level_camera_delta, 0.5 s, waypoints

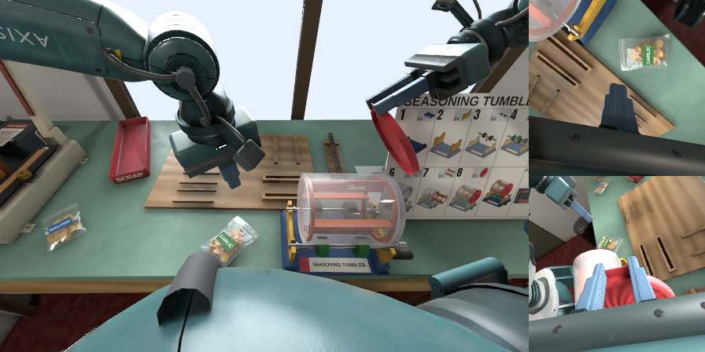R 195 185 331, -81 57 -10, 9 29 95, 29. L -55 280 242, 11 99 11, -89 15 -44, 0. Base. Head -15 48. Camera 479, 0 74 67, 100 0 0

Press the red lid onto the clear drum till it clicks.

R582548437481507533471 L569522482497542494500
